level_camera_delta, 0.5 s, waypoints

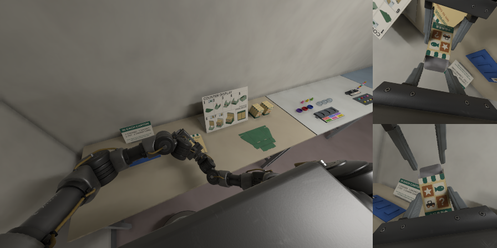R -17 651 439, -66 -25 71, 71 -48 51, 60. L -52 579 422, -15 61 78, -71 48 -52, 55. Base. Camera 1634, 0 75 66, 100 0 0

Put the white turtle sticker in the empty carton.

R500500500500500500497 L455498460501471466500
